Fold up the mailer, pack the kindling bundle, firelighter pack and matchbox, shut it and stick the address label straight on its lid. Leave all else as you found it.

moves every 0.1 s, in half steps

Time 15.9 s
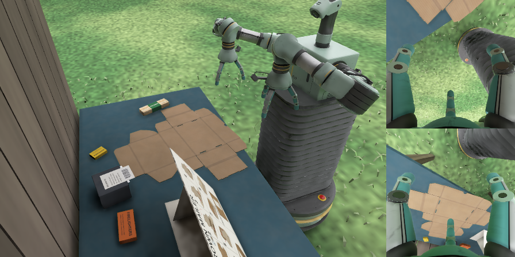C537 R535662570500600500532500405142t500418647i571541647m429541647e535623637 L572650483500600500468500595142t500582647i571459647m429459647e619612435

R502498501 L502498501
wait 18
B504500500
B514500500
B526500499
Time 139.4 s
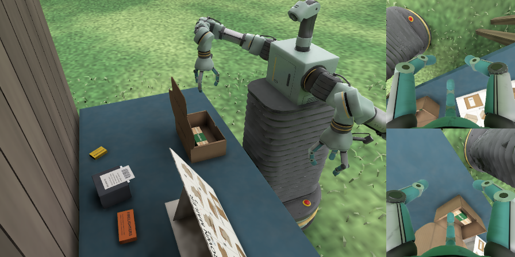C537 R507670567500600500562500421097t500444646i549528646m451528646e512621637 L605670422500600501532501405065t500540647i535480647m465480647e666646420

hold
hold
hold
R503490503e498498499 L503488503e498488499
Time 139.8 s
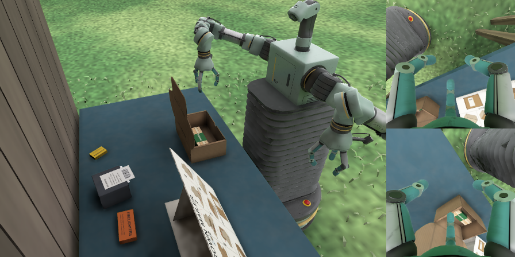C537 R507671567500600500562500421097t500444646i549528646m451528646e512621637 L605670422500600500532500405065t500540647i535480647m465480647e666646420

R503476503e498484499 L501476503e498474499
R501460503e498466499 L501460503e498460499
R501446503e499452497 L502444501e496448498
R501436503e502444496 L504434502e495438498
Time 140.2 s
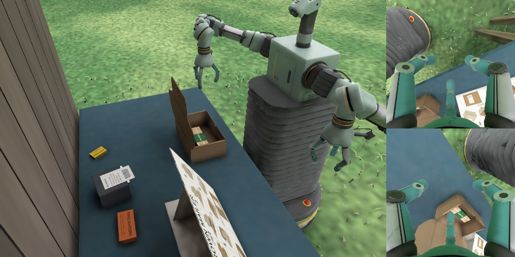C537 R507664567500600500562500421097t500444646i549528646m451528646e512615637 L605665422500600500532500405065t500540647i535480647m465480647e666640420

R501446503e501452498 L504442502e495448498
R501456503e499458497 L501454503e495456498
R501456503e499458497 L501454503e495456498
R502454501e499456497 L501452503e496454498
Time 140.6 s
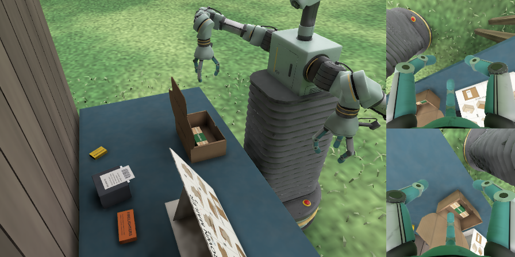C537 R507655567500600500562500421097t500444646i549528646m451528646e512607637 L605655422500600500532500405065t500540647i535480647m465480647e666631420

R503456503e499458497 L501456503e496458498
R503456503e498458499 L501454503e496456498
R501452503e498454499 L501450503e496452498
R501450503e499452497 L503448503e496450498
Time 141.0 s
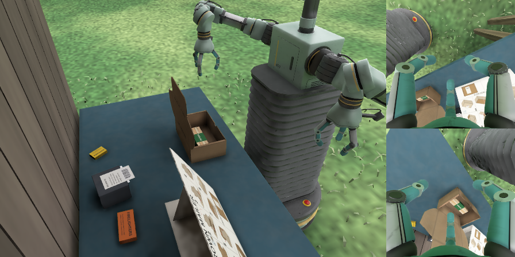C537 R507647567500600500562500421097t500444646i549528646m451528646e512598637 L605647422500600500532500405065t500540647i535480647m465480647e666623420

R501454503e499456497 L503452503e496454498
R501466503e496464498 L503464503e498464499
hold
hold
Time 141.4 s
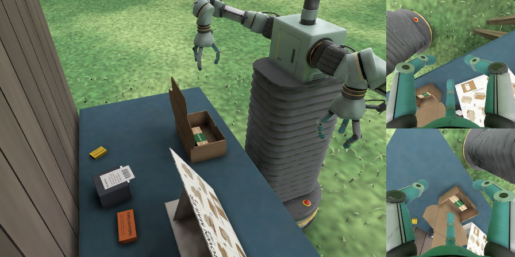C537 R507641567500600500562500421097t500444646i549528646m451528646e512591637 L605641422500600500532500405065t500540647i535480647m465480647e667616420

hold
hold
hold
hold
B500500499
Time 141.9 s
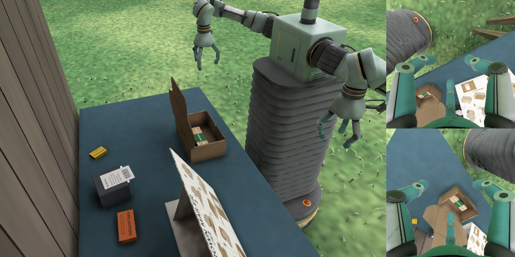C537 R507641567500600500562500421097t500444646i549528646m451528646e512592637 L605641422500600500532500405065t500540647i535480647m465480647e667616420

B500502494
B501505486
B502508476
L501498498 B502511467
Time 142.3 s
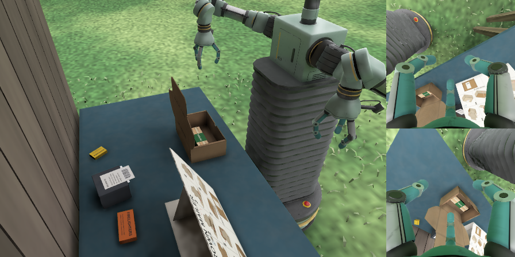C537 R507641570500600500559500419097t500444646i549528646m451528646e515592639 L600641421500600500528500404065t500540647i535480647m465480647e661616417

B503515458
B504518450
B505520443
B505521436
